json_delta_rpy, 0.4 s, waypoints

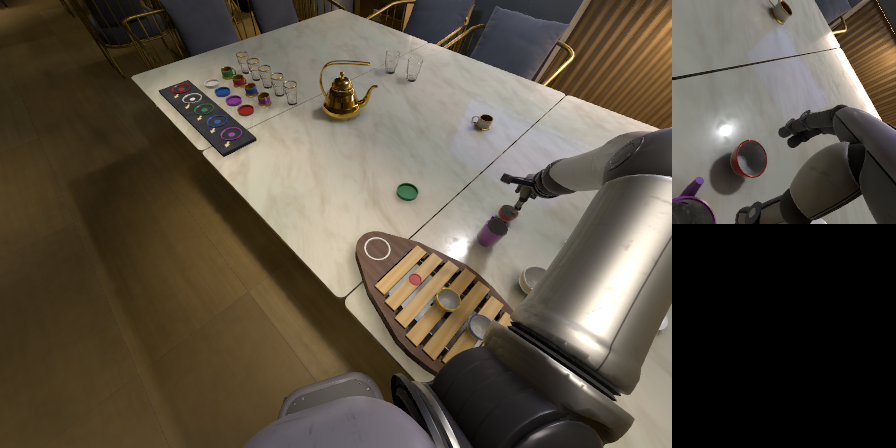R 437 -611 132, 0 0 -100, 67 -74 0, 71, tips 12 -2 104, 20 81 105, 5 81 105, -8 34 55. Base. Head -15 55. Camera 122 -21 675, 55 -15 -82, -26 -97 0

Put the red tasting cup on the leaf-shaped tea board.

{"arm": {"position": {"x": -0.3, "y": -0.1, "z": 0.0}, "grip": 0.87, "thumb": {"thumb_x": -0.2, "thumb_y": 0.0, "thumb_z": 0.0}, "index": {"index_x": 0.8, "index_y": -0.5, "index_z": -0.8}, "middle": {"middle_x": 0.0, "middle_y": 0.2, "middle_z": 0.0}, "ring": {"ring_x": 0.2, "ring_y": 0.2, "ring_z": 0.0}}, "base": {"forward": 89.9, "left": 11.9, "turn_left": -5.7}}
